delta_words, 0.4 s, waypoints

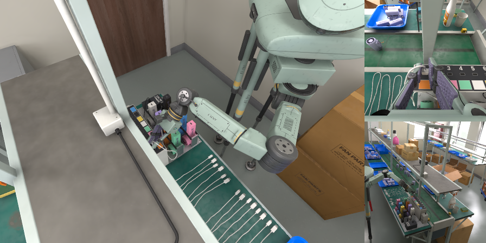R -120 708 386, -58 70 -42, -59 0 81, 15. Base. Camera 928, 0 82 57, 100 0 0

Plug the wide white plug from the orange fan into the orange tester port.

R down 8 near 3 tipaway 1 tipleft 1 close 15 B500500500
